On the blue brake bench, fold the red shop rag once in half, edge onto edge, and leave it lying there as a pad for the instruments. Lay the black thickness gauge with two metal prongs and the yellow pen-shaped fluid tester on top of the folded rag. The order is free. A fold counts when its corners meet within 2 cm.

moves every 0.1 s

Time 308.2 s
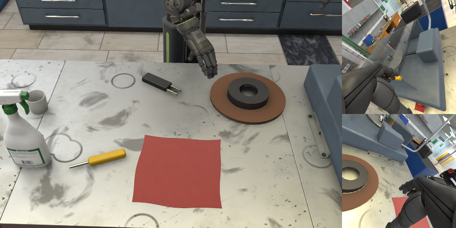C544 R522660470500600500568500426081t513490603i518589604m503590605r489590602l476588586e463571528 L626634502500600500432500574080t513510603i518411604m503410605r489410602l476412586e636583592

R500499502 L500499502
R500497502e500499499 L500497502
R500491502e500493499 L500491502e500493499
R500482501e500484499 L500483502e500484499
R500473501e498478500 L500474502e499477499
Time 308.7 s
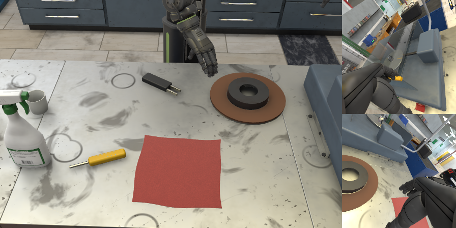C544 R522658470500600500568500426081t513490603i518589604m503590605r489590602l476588586e463569528 L626632502500600500432500574080t513510603i518411604m503410605r489410602l476412586e636580592

R500468502e496477501 L500468502e499473499
R500467502e495476501 L500467502e499472499
R500468502e497475500 L500468502e499472499
R500470501e499473499 L500471501e500473499
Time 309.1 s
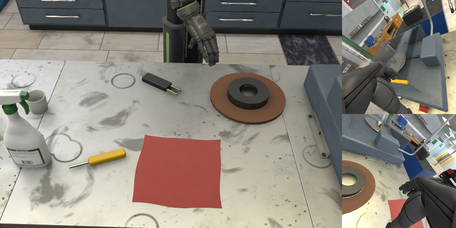C544 R522649470500600500568500426081t513490603i518589604m503590605r489590602l476588586e461561529 L626623502500600500432500574080t513510603i518411604m503410605r489410602l476412586e636571592

R500472501e501472498 L500472501e500473499
R500472501e501472498 L500472501e500473499
R500472502e501472498 L500472502e500473499
R500474502e503471497 L500474502e500473499
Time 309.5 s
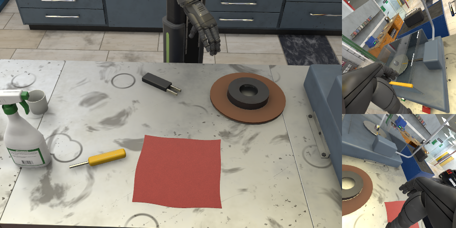C544 R522640470500600500568500426081t513490603i518589604m503590605r489590602l476588586e461552529 L626614502500600500432500574080t513510603i518411604m503410605r489410602l476412586e636562592

R500481502e506473495 L500481502e501477499
R500489502
hold
hold
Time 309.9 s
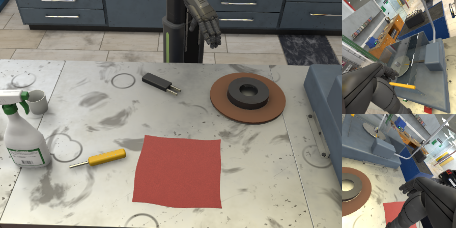C544 R522634470500600500568500426081t513490603i518589604m503590605r489590602l476588586e463545528 L626608502500600500432500574080t513510603i518411604m503410605r489410602l476412586e636556591

hold
hold
hold
R499499501
R497499494499502499500e496506497
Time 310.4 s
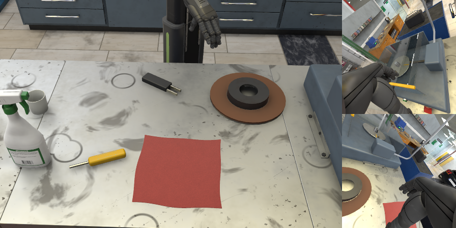C544 R522634470500600500568500426081t513490603i518589604m503590605r489590602l476588586e463545528 L626608502500600500432500574080t513510603i518411604m503410605r489410602l476412586e636556592

R492499481498505498500e489514494
R483500464497510496500e481527490 L500499502
R473504447496515494500e475541485
R464511433495520492500e472556480
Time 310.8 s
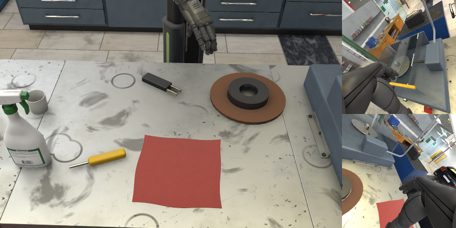C544 R517635460504600498561496421081t513490603i518589604m503590605r489590602l476588586e457552526 L626608502500600500432500574080t513510603i518411604m503410605r489410602l476412586e636556592

R458523424496525492500e475570474
R456538420498528493500e483581468
R460553422501530496500e495590463
R469564427503530498500e510591459
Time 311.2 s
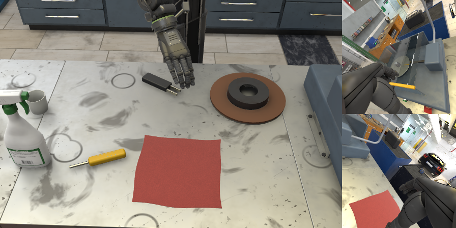C544 R504645435511599494535490407081t513490603i518589604m503590605r489590602l476588586e450577517 L626608502500600500432500574080t513510603i518411604m503410605r489410602l476412586e636556592

R483571436504529501500
R498570446505526504500
R510564457504523506500e548565464
R517552467503519507500e551551469
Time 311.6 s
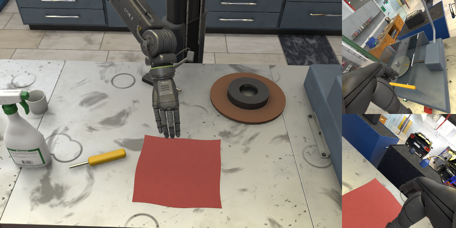C544 R500665417509600497509496401081t513490603i518589604m503590605r489590602l476588586e460603504 L626608502500600500432500574080t513510603i518411604m503410605r489410602l476412586e636556592

R521538475502515507500e550536474
R520524482501511507500
R515514489500507505500
R509506495
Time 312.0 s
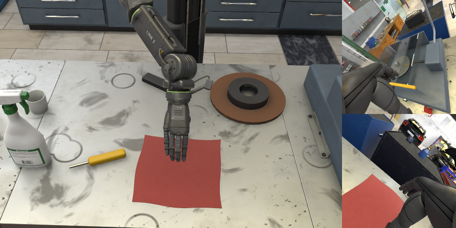C544 R505678408502600500493500400081t513490603i518589604m503590605r489590602l476588586e474613496 L626608502500600500432500574080t513510603i518411604m503410605r489410602l476412586e636556592

R504502499499502502500
R501499501
hold
hold
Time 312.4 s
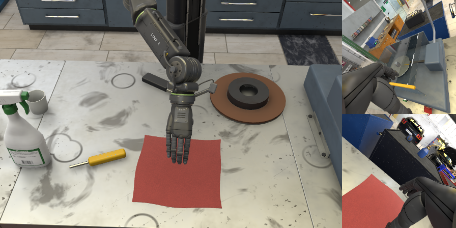C544 R507679407500600499490499400081t513490603i518589604m503590605r489590602l476588586e475614496 L626608502500600500432500574080t513510603i518411604m503410605r489410602l476412586e636556592

hold
hold
R500498503
R500497504
hold
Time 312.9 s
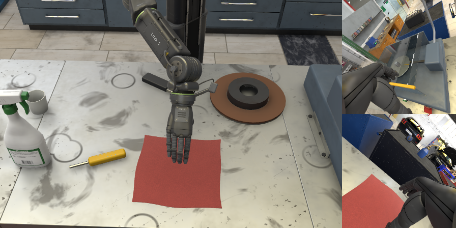C544 R507679407500600499490499400081t513490603i518589604m503590605r489590602l476588586e475613496 L626608502500600500432500574080t513510603i518411604m503410605r489410602l476412586e636556592

hold
hold
R500511502t500501500i500499500m500499500r500499500l500499500
R500523503t500506501i500494501m500493500r500493500l500495503
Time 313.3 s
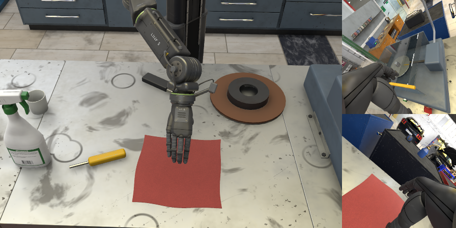C544 R507680408500600499490499400081t513490603i518589604m503589605r489590602l476587586e475613496 L626608502500600500432500574080t513510603i518411604m503410605r489410602l476412586e636556592

R500533504t500511501i500489501m500488500r500488500l500492504
R501536504t500508501i500493501m500489500r500489500
R501537504t500506500i500495500m500495500r500495500l500498501
R500536504t500504500r500498500l500497501
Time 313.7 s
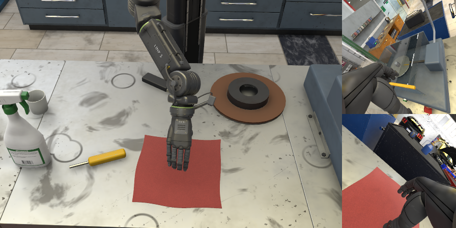C544 R507693408500600499490499400065t513501605i518578606m503578605r490578602l476581590e479619496 L626608502500600500432500574080t513510603i518411604m503410605r489410602l476412586e636556592

R500531504t500516500i500492500m500497500
R500525503t500503500i500499500m500499500
R500515502t500498500m500499500l501499501
Rl501499501
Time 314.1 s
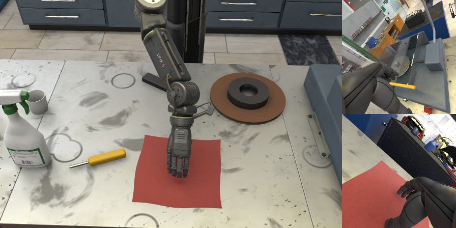C544 R507701408500600499490499400059t513505605i518576606m503576605r490577602l477578591e483624496 L626608502500600500432500574080t513510603i518411604m503410605r489410602l476412586e636556592

hold
Rl500501500
hold
hold
R500499502500500499500
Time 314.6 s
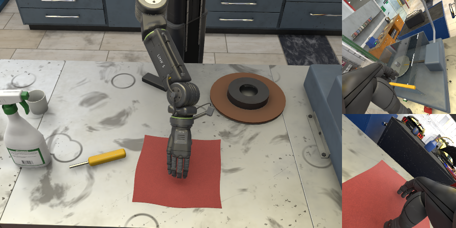C544 R507701408500600499490499400061t513503605i518577605m503576605r490577602l477578591e484624496 L626608502500600500432500574080t513510603i518411604m503410605r489410602l476412586e636556592

R500500502
R500501502
R500502502
R500502502
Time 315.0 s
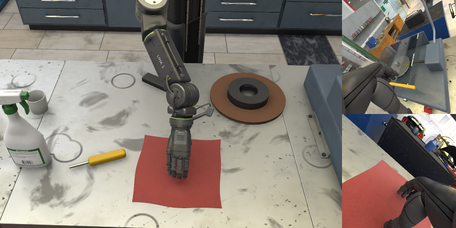C544 R507702408501600499490499400061t513503605i518577605m503576605r490577602l477579590e484625496 L626608502500600500432500574080t513510603i518411604m503410605r489410602l476412586e636556592

R500502502
R500502502
R500502502
hold
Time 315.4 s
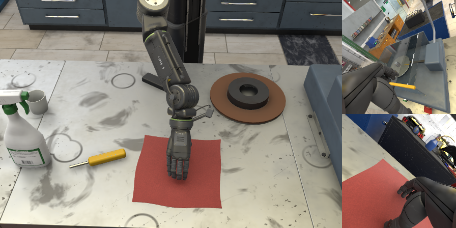C544 R507703408501600499490499400061t513503605i518577605m503576605r490577602l477579590e485626496 L626608502500600500432500574080t513510603i518411604m503410605r489410602l476412586e636556592

hold
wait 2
R501499502
R501500502
R500501502
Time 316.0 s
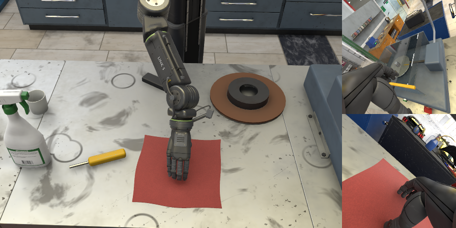C544 R507704408501600499490499400061t513503605i518577605m503576605r490577602l477579590e486626496 L626608502500600500432500574080t513510603i518411604m503410605r489410602l476412586e636556592

R500502502
hold
hold
R500499502
hold
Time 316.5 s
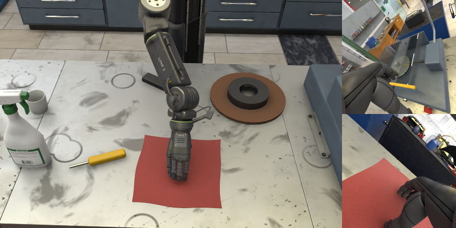C544 R507704408501600499490499400061t513503605i518577605m503576605r490577602l477579590e486626496 L626608502500600500432500574080t513510603i518411604m503410605r489410602l476412586e636556592

hold
hold
R500500502t500499500
R500501502
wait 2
Rm500501500
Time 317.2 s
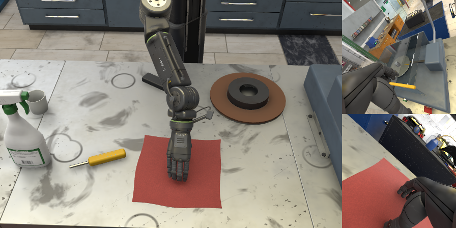C544 R507705408500600499490499400061t513502605i518577605m503576605r490577602l477579590e487627496 L626608502500600500432500574080t513510603i518411604m503410605r489410602l476412586e636556592

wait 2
Rt500504500i500496500m500495500r500495500l500496501
hold
R500502502i500496500m500495500r500495500l500495501
Rt500504500i500496500m500495500r500495500l500494500
